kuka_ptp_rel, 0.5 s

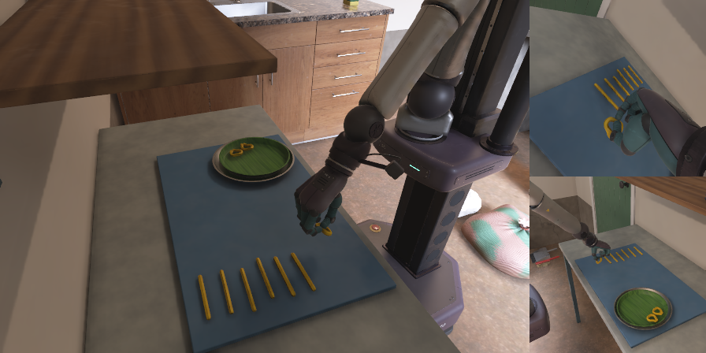R joints -43 25 -25 115 29 6 -16, 512 170 61, -1 0 -100, 98 19 -1, 0, tips 17 35 106, 19 51 107, 7 43 70, -10 41 62, -22 40 56. Torso joints 553. Base. Camera 842 590 586, -36 -73 -59, -90 44 -1

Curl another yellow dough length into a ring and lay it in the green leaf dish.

PTP_REL {A1 36.66, A2 -1.23, A3 27.44, A4 -0.74, A5 16.33, A6 6.90, A7 -42.24}
